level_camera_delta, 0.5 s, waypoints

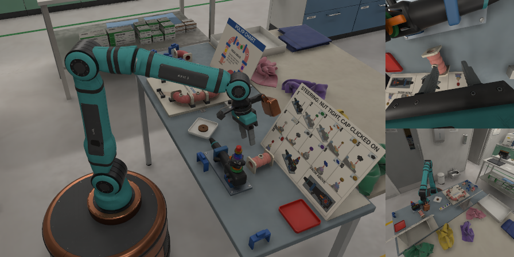R 208 899 1042, 23 96 -14, -38 22 90, 53. Base. Camera 1848, 0 63 78, 100 0 0

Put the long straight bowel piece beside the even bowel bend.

R533524458497488496500 B500500500
